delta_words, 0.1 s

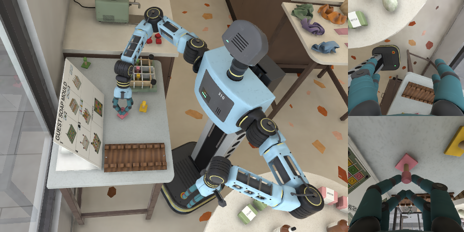R -81 1110 780, 1 91 -41, 100 0 4, 14, tips 19 -14 130, 19 16 131, -19 5 130, -19 -5 130. L 264 982 341, 0 100 0, -89 0 -46, 112, tips 19 66 131, 19 -66 131, -19 -66 131, -19 66 131. Base. Camera 2031, 13 81 57, 99 -16 0

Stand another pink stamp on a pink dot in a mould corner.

R up 21 away 2 tipaway 0 close 14t500511496i500481492m500484491r500516491 L right 0 B500500500
